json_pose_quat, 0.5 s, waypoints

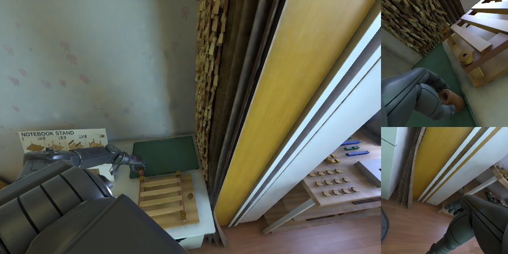R 222 -260 692, -9 -3 -100, 95 29 -10, 81, tips 13 -10 103, 18 89 104, 3 90 105, -11 90 102, -24 88 86. L 303 525 799, 0 0 -100, -82 58 0, 24, tips 13 -21 104, 20 -58 105, 5 -58 105, -8 -34 51, -17 -33 46. Base. Head 35 45. Camera 117 49 1553, 58 41 -70, 58 -81 0
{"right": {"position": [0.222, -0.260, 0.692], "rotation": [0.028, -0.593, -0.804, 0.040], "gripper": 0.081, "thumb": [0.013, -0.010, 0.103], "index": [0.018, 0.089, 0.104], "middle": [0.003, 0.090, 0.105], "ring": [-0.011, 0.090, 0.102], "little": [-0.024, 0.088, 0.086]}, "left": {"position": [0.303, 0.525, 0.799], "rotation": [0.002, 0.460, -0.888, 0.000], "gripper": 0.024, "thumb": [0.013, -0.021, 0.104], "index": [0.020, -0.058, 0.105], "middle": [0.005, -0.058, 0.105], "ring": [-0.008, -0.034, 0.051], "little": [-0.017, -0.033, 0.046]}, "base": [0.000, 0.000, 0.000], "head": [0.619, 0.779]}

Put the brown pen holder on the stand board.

{"left": {"position": [0.303, 0.525, 0.824], "gripper": 0.010, "thumb": [0.014, -0.038, 0.099], "index": [0.019, -0.049, 0.103], "middle": [0.005, -0.049, 0.103], "ring": [-0.008, -0.035, 0.048], "little": [-0.018, -0.034, 0.044]}, "head": [0.617, 0.779]}
